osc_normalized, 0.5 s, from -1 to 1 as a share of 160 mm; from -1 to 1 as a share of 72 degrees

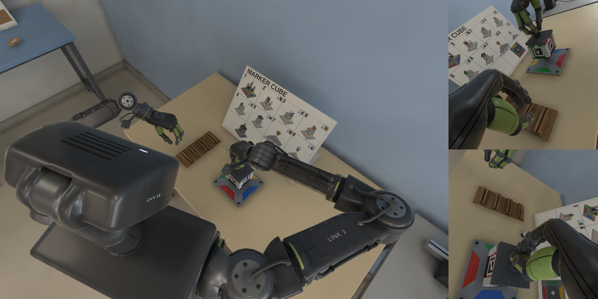R 402 -78 155, -1 0 -100, 69 73 -1, 0, tips 27 44 121, 24 54 125, 6 61 126, -10 43 56, -22 41 51. L 421 198 131, -13 -26 -96, -35 91 -20, 13, tips 15 -33 124, 23 -61 126, 6 -61 125, -10 -40 66, -21 -39 60. Base. Camera -8 -198 907, 50 21 -84, 37 -93 -1

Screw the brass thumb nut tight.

[-0.009, 0.025, 0.111, 0.006, 0.003, 0.002, 0.97, -0.002, -0.037, 0.007, 0.005, 0.011, 0.002, 0.002, 0.016, 0.011, 0.001, -0.010, 0.016, 0.004, -0.006, 0.012, -0.001, -0.006, 0.002, 0.000, 0.000, 0.000, 0.72, 0.000, 0.000, 0.000, 0.000, 0.000, 0.000, 0.000, 0.000, 0.000, 0.000, 0.000, 0.000, 0.000, 0.000, 0.000, 0.000, -0.002, -0.001]
